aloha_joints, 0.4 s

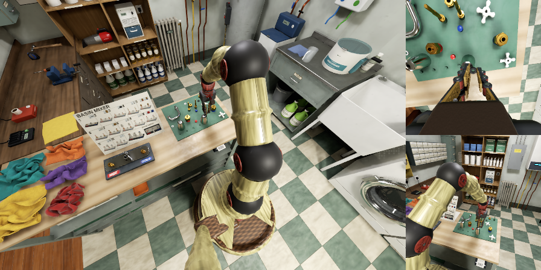R joints 10 17 27 90 0 46 -9, 602 -97 123, -1 0 -100, 0 -100 0, 17. Torso joints 246. Base. Camera 40 164 861, 46 -19 -87, -38 -93 0
[0.167, 0.299, 0.469, 1.575, -0.001, 0.799, -0.163, 0.13, 0.246, 0.000, 0.000, 0.000]

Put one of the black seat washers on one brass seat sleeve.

[-0.031, 0.228, 0.478, 1.639, 0.006, 0.801, 0.030, 0.08, 0.245, 0.000, 0.000, 0.000]
